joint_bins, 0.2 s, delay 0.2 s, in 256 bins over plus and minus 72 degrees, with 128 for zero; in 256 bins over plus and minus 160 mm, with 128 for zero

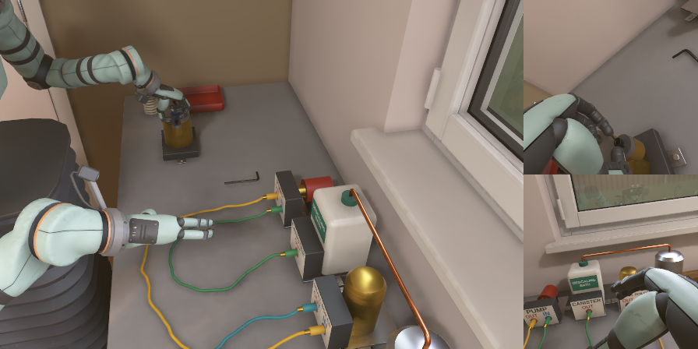R joints -13 39 1 138 50 -59 87, 382 -241 245, 36 70 -61, 89 -45 2, 81, tips 13 -10 103, 18 89 104, 3 90 105. L joints 3 34 -19 124 36 -104 84, 389 269 122, 0 0 -100, -94 -34 0, 8, tips 14 -24 91, 15 -53 91, 5 -36 62. Torso joints 310. Base. Camera 404 -759 751, 16 76 -63, 98 -20 1

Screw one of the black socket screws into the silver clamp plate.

128 128 128 128 128 128 128 255 128 128 128 128 128 128 128 128 128 128 128 128 128 128 128 128 22 128 128 128 129 128 128 128 128 128 128 128 128 128
